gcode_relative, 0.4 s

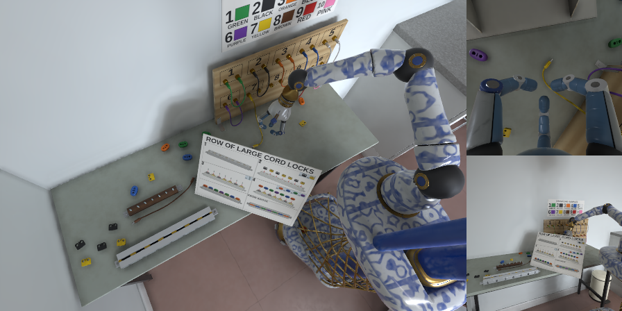R 475 321 125, -14 33 -93, 97 24 -6, 25, tips 0 -21 133, 17 10 132, -18 10 132. Base. Camera 32 657 1016, 38 -16 -91, -30 -95 4

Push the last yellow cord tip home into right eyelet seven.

G91 G1 X-2.4 Y1.7 Z-31.2 A-9.2 B10.4 C-38.5 S25.1
